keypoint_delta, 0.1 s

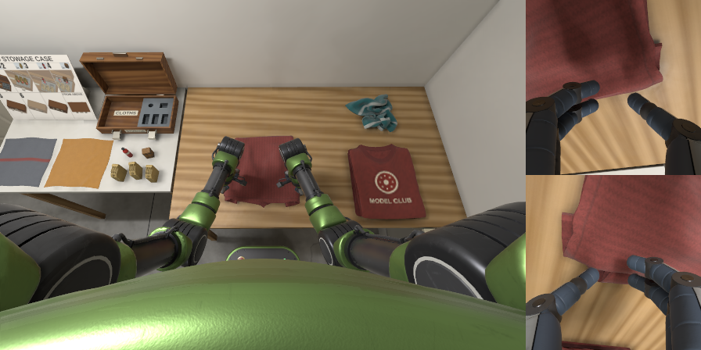R 131 941 339, 0 99 13, -47 -12 87, 31, tips 0 -25 145, 12 23 147, -12 23 147. L -138 940 348, 0 99 13, -48 12 -87, 31, tips 0 25 145, 12 -23 146, -12 -24 146. Base. Head 0 68. Camera 1021, 0 93 37, 100 0 0

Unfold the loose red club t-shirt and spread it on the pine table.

R500513491505499479498506486t500500500i500500500m500500499 L499514492497498478504505486t500501500i500500500m500499500 B500500500
